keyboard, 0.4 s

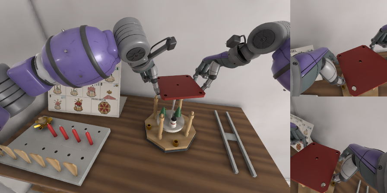R 202 247 423, -34 94 -4, -11 0 99, 32, tips 15 14 124, 15 79 126, 6 43 74, -10 40 66. L 38 249 404, 33 94 3, 11 -1 -99, 33, tips 15 -14 125, 15 -79 125, 6 -44 74, -10 -40 66. Base. Head 9 36. Camera 1316, 0 59 81, 100 0 0

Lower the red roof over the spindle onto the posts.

R> f6 x2 L> a1 f7 x1 index -1 -1 1
